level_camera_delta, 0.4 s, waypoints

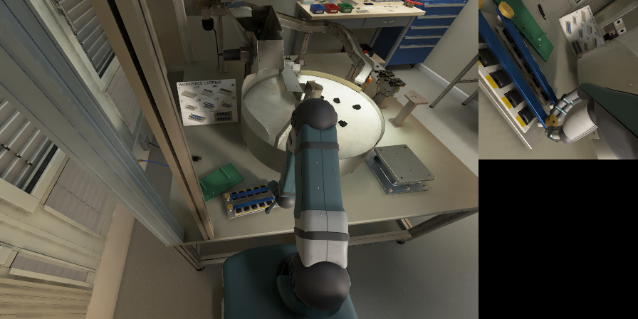R 183 860 456, 28 95 10, -32 0 95, 20, tips 15 27 125, 24 62 126, 6 62 125. Base. Camera 919, 0 79 62, 100 0 0

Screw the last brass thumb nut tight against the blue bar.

R500505501500500500482t505538483i496481492m499482491 B500500500
